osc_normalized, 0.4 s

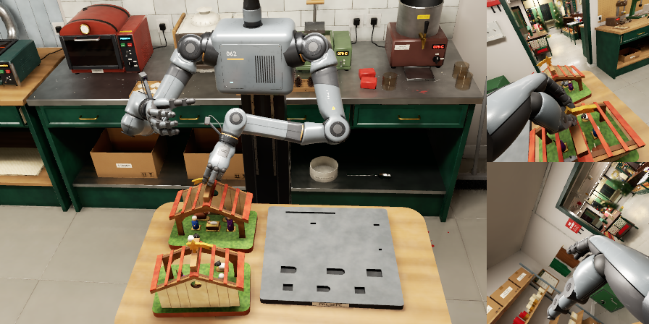R 614 -106 603, 12 98 17, 98 -15 13, 96, tips 17 -13 122, 29 106 123, 6 107 125, -18 107 121. L 458 -114 237, 8 -40 -91, -100 -5 -7, 7, tips 17 -33 124, 24 -57 124, 6 -57 125, -14 -43 57. Base. Camera 1660 284 1251, -78 -18 -60, -17 98 -7

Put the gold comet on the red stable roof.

[0.000, 0.000, 0.000, 0.000, 0.000, 0.000, -1.00, 0.000, 0.000, 0.000, 0.000, 0.000, 0.000, 0.000, 0.000, 0.000, 0.000, 0.000, 0.000, 0.000, 0.000, 0.000, 0.000, 0.000, 0.000, 0.53, -0.001, 0.036, 0.000, 0.007, -0.052, 0.000, 0.000, -0.051, 0.000, 0.000, 0.017, 0.049, 0.000, 0.000, 0.000]
